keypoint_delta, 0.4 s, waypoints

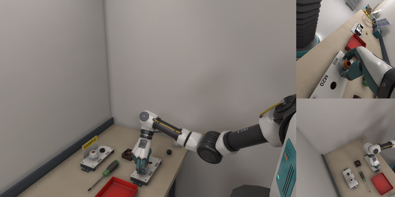R -14 650 766, -1 100 0, -37 0 -93, 37, tips 15 21 124, 24 73 125, 6 73 125, -10 44 55, -22 42 51. Base. Camera 693, 0 37 93, 100 -1 0

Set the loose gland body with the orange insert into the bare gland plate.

R500503501517499468487500531t502517497i499492499m500492498r500499500l500500500
